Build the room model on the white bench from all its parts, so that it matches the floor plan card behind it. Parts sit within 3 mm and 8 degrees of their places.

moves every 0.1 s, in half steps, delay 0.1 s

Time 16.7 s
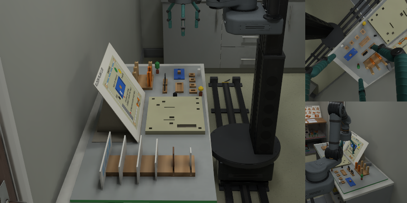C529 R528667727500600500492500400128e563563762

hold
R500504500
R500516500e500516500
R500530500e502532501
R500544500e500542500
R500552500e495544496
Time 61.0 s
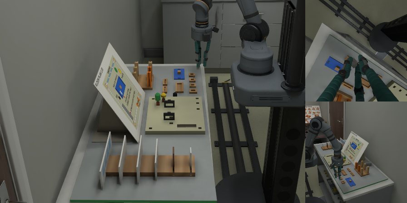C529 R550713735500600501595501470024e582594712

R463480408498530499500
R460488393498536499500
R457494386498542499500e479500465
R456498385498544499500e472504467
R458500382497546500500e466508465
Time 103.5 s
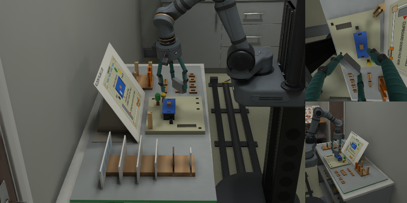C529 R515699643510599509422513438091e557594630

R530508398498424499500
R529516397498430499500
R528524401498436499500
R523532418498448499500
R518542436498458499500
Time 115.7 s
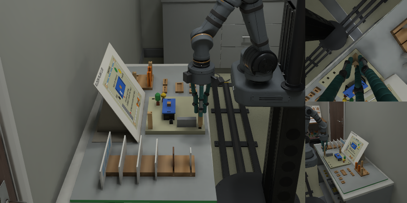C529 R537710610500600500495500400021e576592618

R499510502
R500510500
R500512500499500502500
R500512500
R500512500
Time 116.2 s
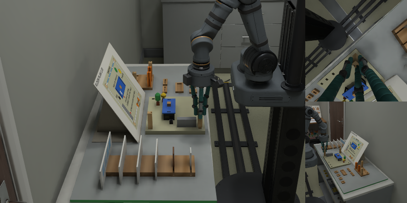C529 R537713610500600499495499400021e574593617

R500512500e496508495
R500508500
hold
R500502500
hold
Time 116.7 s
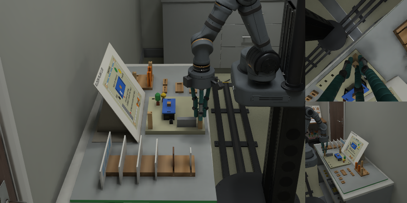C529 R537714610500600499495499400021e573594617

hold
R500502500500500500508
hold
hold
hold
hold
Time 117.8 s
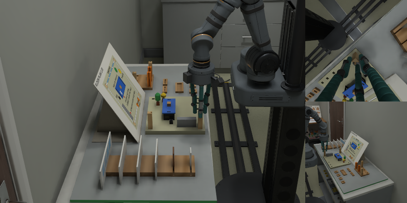C529 R537707611500600499494499400029e579592618

R484454538501512498500
R474468565501516498500
R465482591500524500500
R459494606500530500500
R456500614501536498500
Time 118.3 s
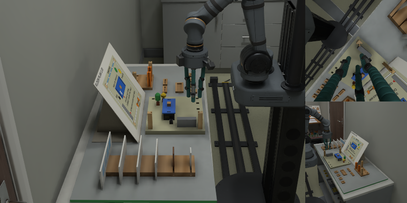C529 R530699630499600499476499403035e578591624

R454500616501540498500
R454500616503542500500
R457500615503544500500
R457500615503546500500
R454500616502546501500
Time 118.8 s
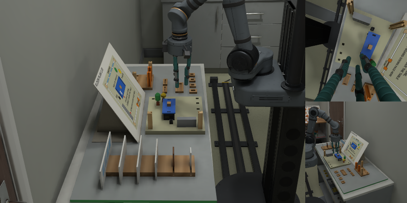C529 R519699658501600499443500418035e564592634

R454502616502546501500
R456502614503548500500
R456500614503548500500
R454500613502546501500e449532572
R456500614503544502500
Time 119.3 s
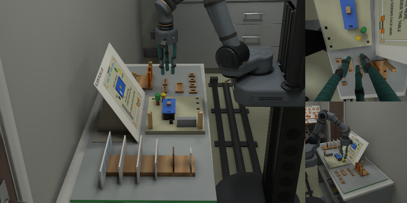C529 R506699692501600499411501454035e544599658

R457500612503544502500
R454500613502542501500
R453502614502538501500
R456502614502534501500
R458502608502530504500
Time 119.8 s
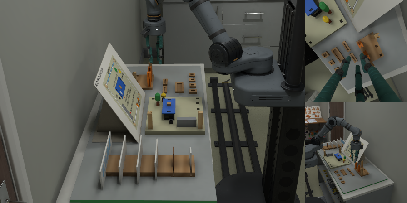C529 R494700723502600499400502491035e530609682

R463508594502524504500
R470514575500518503500
R481520543502510501500
R490524517503504502500
R493516502
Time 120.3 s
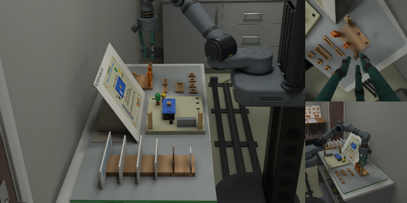C529 R488704740501600499400501506035e524618696

hold
R500500500
hold
R500502500
R500512500499500502500
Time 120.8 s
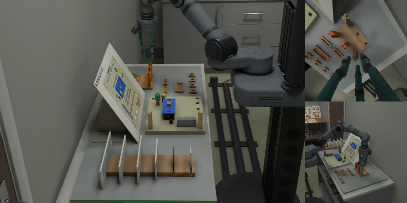C529 R487705740500600500400500505035e524618696

R500524500
R500534500
R500540500
R500534500
R500526500
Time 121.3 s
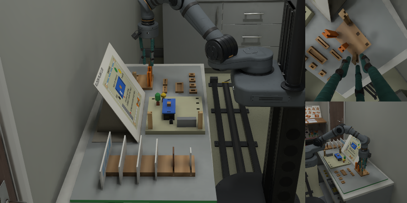C529 R487713740500600499400500506035e523621697

R500514500
hold
hold
R500498500500500500483
hold
R500500500
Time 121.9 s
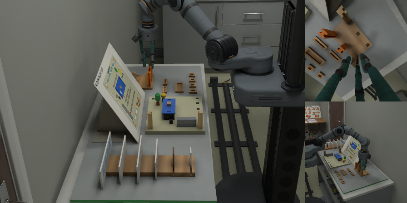C529 R487715740500600500400500506033e523622697

hold
hold
hold
hold
R500500500500500500507
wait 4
R500482500
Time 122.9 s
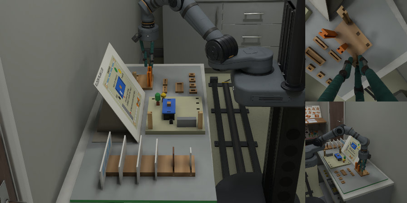C529 R487715740500600500400500505022e523622697

R501464498500498500500
R511456488500492500500
R523460472500482500500
R538470449500472500500
R555480429498460499500
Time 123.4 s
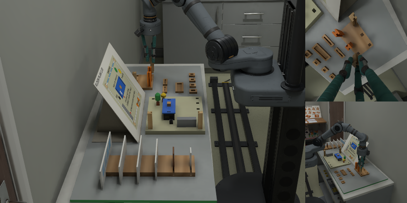C529 R492705734499600500400499493022e528613690

R567490416498448499500
R574496410498440499500
R576500407500434497500
R573500407500428497500e553470422
R573500407498428496500e553474428
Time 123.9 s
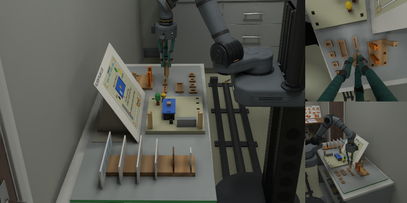C529 R511704710498600500420498440022e544601669

R575500409498428496500
R573500407500430497500
R573500407500432497500
R573502407500438497500
R570504412498446496500
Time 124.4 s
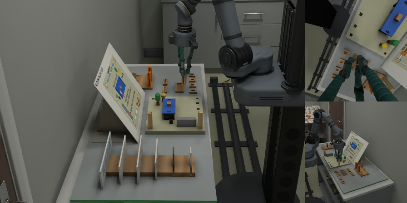C529 R529704688498600500467499406022e557595653

R558508428498460496500
R545516446500474497500
R525524469500484497500
R510526487e498510506
R500518497498498499500
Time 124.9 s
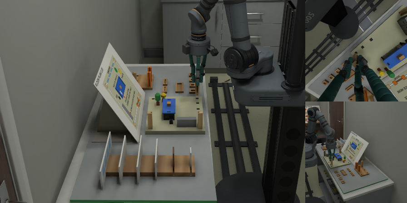C529 R541709673500600499495499400022e567592641

R500506500
hold
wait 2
R500502497
R500506497501500498500
R500510497
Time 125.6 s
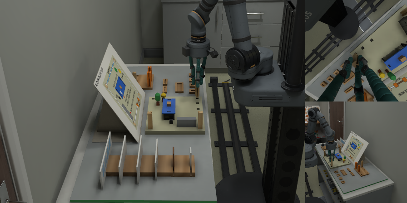C529 R541710673500600499495499400022e566593642

R500512500
R500512500
R500512500
R500512500
R500510500e502508504
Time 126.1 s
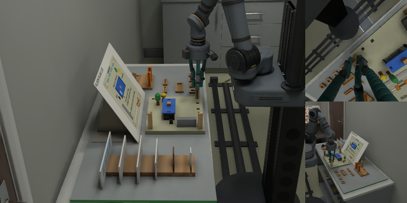C529 R541713672501600500495500400022e564594644

R500506500
hold
hold
hold
R500502500500500500510
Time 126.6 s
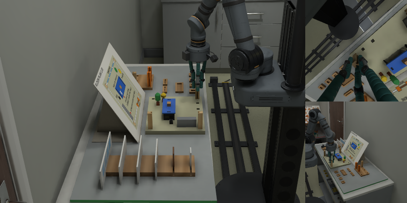C529 R541714672501600500495500400022e565595644

R500502500500500500508
hold
hold
hold
hold
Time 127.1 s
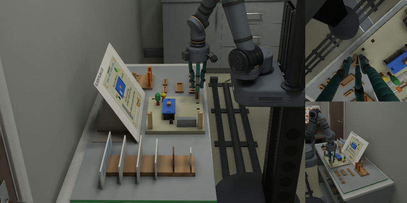C529 R541714672501600500495500400030e565595644

R500478500
R499456502
R494444505
R483444513500500500506
R457456528
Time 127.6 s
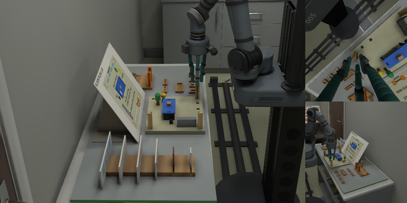C529 R539703673500600500495500400030e569592639

R431470546
R408486561
R394496569
R390500571
R392500572
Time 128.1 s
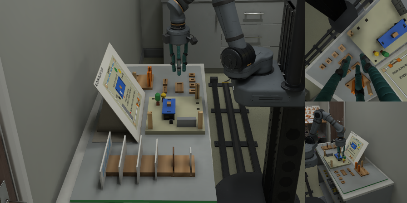C529 R518699687502600500495500400036e556596649

R391502574
R392504572501500506500
R405508561
R423512550
R452522532e466532529
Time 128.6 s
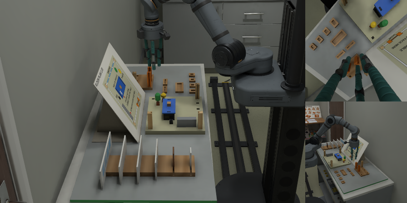C529 R491700706501600500495500400036e534605667

R477528515e483526513
R492518504
hold
hold
hold
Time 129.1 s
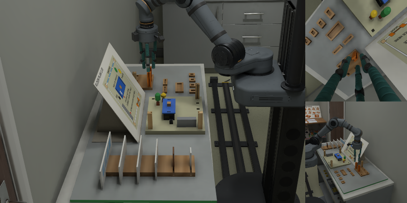C529 R487704709500600500495500400036e528611672

R500512500
R500524500
R500536500
R500542500
R501536498
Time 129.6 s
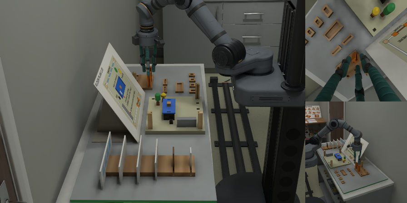C529 R487710709500600500495500400036e528613672

R500526500
R500514500500500500500
hold
hold
R500500500500500500483
hold
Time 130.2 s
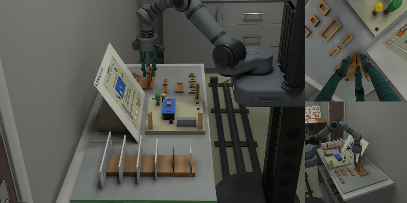C529 R487715709500600500495500400036e526615673

hold
hold
hold
hold
hold
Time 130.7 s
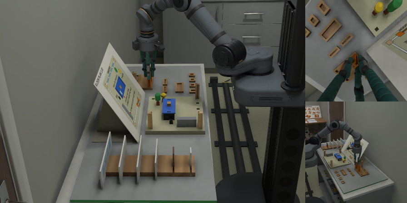C529 R487715709500600500495500400022e526615673

hold
R500478500500500500506
R501456498
R506438495
R513432490
R523436479
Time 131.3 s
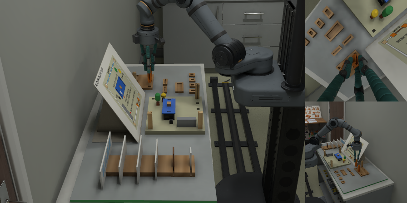C529 R488703708499600500495500400021e530609671

R534444471
R547454460
R557462450
R568470438
R578478431
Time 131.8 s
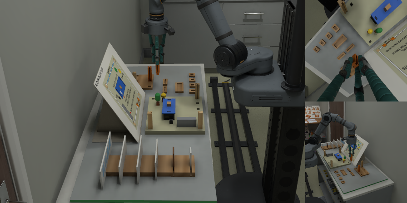C529 R501691696499600500495500400021e544599658

R589488424
R593494417
R595498416
R595502416
R591508421
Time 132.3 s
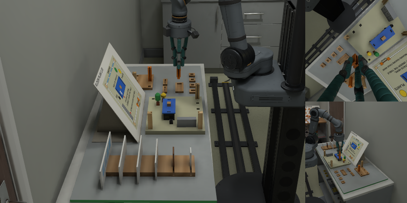C529 R523689676498600500495500400021e562592641

R582514429
R563528445
R542542464
R520562483
R506574495e471508533
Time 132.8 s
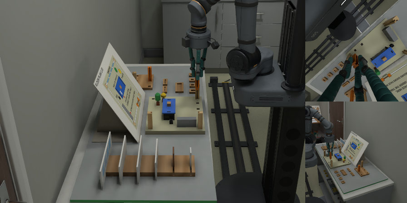C529 R540697661500600500495500400021e578590628

R501566498e472512534
R501546498e482514524
R500524500502500501500
hold
hold
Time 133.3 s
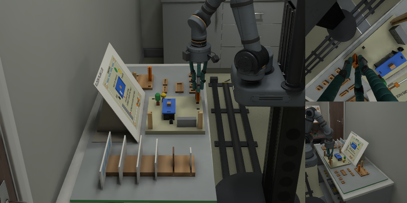C529 R540710661500600500495500400021e571593635

hold
R500500500
R500504500
R499508502
R499512502
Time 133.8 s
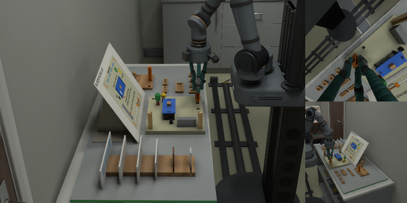C529 R540710661500600500495500400021e571593636

R500512500
R501512498
R500510500
R500510500
R500510500
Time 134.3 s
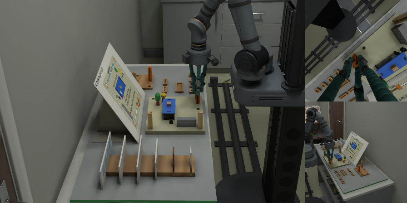C529 R540714661500600500495500400021e569594638

R500508500
hold
hold
R500500500
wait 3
R500500500500500500510
R500500500500500500508
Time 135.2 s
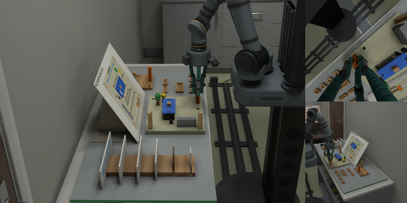C529 R540714661500600500495500400022e568594638

hold
hold
hold
hold
R500482500
R499462502
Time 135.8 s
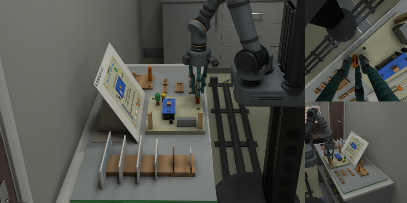C529 R540713661500600500495500400030e569593637

R498450503
R491448508498500499506
R474456528
R459468549
R442482569
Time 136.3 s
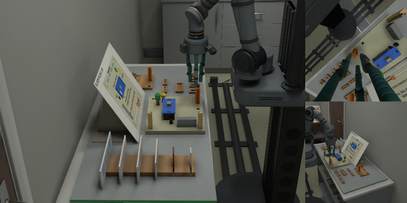C529 R535701667500600499495499400036e570592636

R429494582
R423500590
R422500592502500501500
R422500592
R422500592
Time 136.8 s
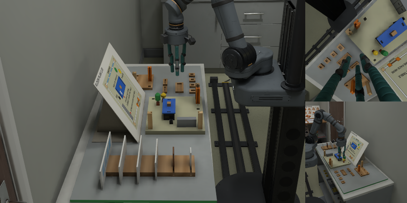C529 R515700690502600499495499400036e551598654

R422502592
R422502592
R423502590
R426502587
R435508574
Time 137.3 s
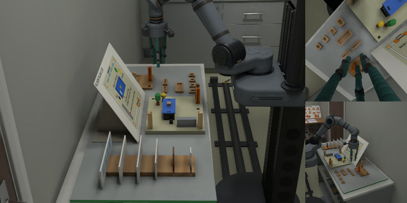C529 R497700713502600499495499400036e536606671

R450514558
R469522535e476532529
R487524515
R495516504
hold
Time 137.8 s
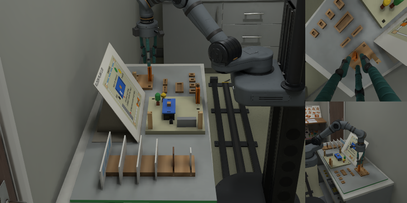C529 R487705724501600499495499400036e526615683

hold
hold
R503512500
R503524500
R501534498
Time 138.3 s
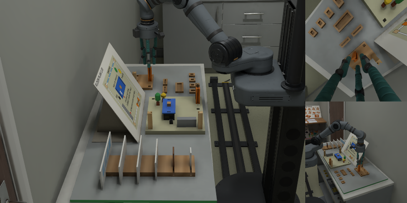C529 R488707724501600500495500400036e526616683

R500538500502500501500
R500536500
R500526500
R500514500
hold
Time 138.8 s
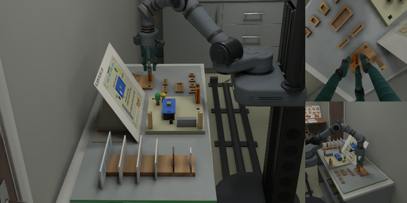C529 R487715724500600500495500400036e525619683

hold
R500498500500500500483
hold
hold
hold
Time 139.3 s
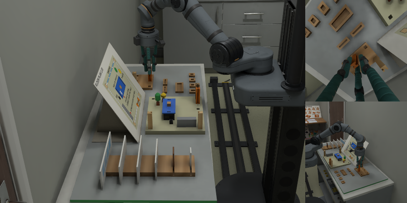C529 R488715723500600500495500400022e525619683

hold
hold
hold
R500500500500500500506
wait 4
R500480500
R501458498
R505442494
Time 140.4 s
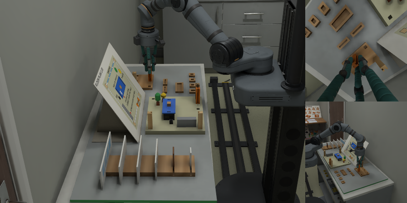C529 R487713724500600500495500400021e525618683

R508436489
R515438479
R521444468
R529452457
R536460447
